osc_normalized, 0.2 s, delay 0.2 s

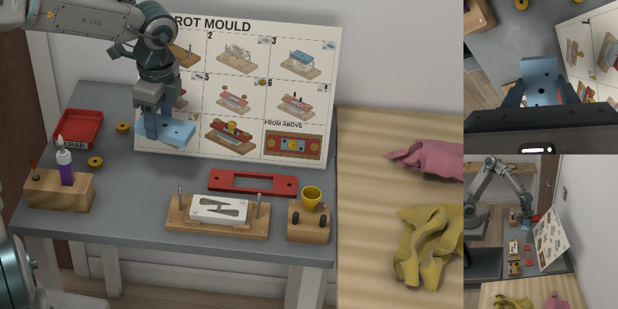R 515 -124 142, 0 0 -100, 98 -17 0, 56. Base. Camera -459 -434 982, 73 12 -67, 19 -98 3

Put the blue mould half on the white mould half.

[-0.132, -0.260, -0.077, -0.012, -0.001, 0.108, 0.17, 0.000, 0.000, 0.000]
